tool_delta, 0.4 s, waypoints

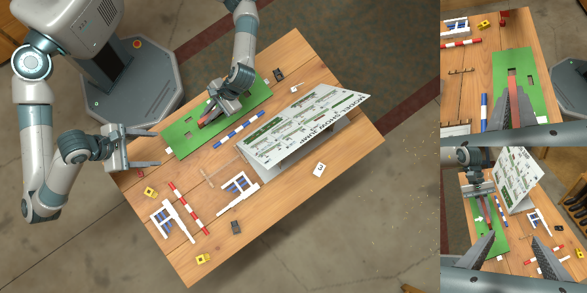R -193 1139 157, 64 76 9, 14 0 -99, 78. L -45 1373 303, -46 82 -34, -59 0 81, 15. Base. Camera 2292, 0 99 14, 100 -1 0

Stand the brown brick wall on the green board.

R500500500 L492499511500500500485 B500500500
